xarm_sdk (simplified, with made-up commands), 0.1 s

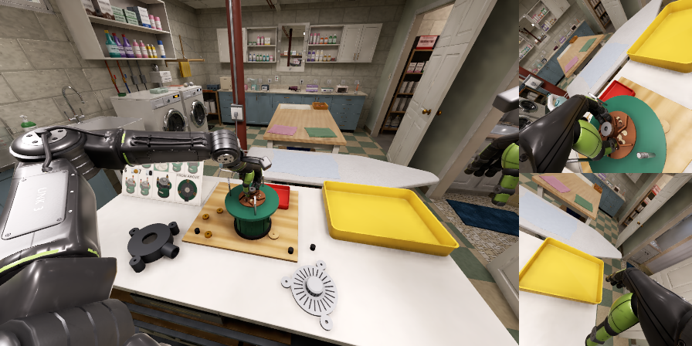R 577 -238 1209, -1 0 -100, 100 -4 -1, 96, tips 15 -12 123, 21 106 124, 4 106 125, -13 107 122, -28 104 102. L 499 282 1054, -2 2 -100, -100 -1 2, 33, tips 15 -23 125, 24 -70 126, 7 -71 126, -10 -40 66, -22 -39 60. Base. Camera 102 43 1424, 74 39 -55, 47 -88 0
right.set_servo_cartesian([577.3, -238.2, 1209.3, -179.6, 0.1, 87.9])
right.set_gripper_position(850)
right.move_thumb(15.0, -12.0, 123.1)
right.move_index(21.1, 105.6, 124.2)
right.move_middle(4.0, 106.3, 125.3)
right.move_ring(-12.5, 106.7, 121.6)
right.move_little(-28.1, 104.4, 102.2)
left.set_servo_cartesian([499.1, 281.9, 1054.2, 179.1, 0.9, -89.7])
left.set_gripper_position(294)
left.move_thumb(15.4, -22.7, 124.6)
left.move_index(24.0, -70.5, 125.7)
left.move_middle(6.6, -71.3, 125.6)
left.move_ring(-10.0, -40.2, 65.5)
left.move_little(-21.7, -39.1, 59.7)
base.move(0.0, 0.0, 0.0)

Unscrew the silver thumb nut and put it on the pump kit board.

right.set_servo_cartesian([577.5, -238.3, 1209.1, -179.6, 0.1, 87.9])
left.set_servo_cartesian([500.3, 282.4, 1054.0, 179.3, 0.5, -110.2])
left.move_thumb(15.5, -23.0, 124.6)
left.move_index(24.0, -70.1, 125.9)
left.move_middle(6.6, -71.4, 125.5)
left.move_ring(-10.0, -40.3, 66.3)
left.move_little(-21.6, -38.8, 59.7)
base.move(-0.1, -0.1, 0.0)
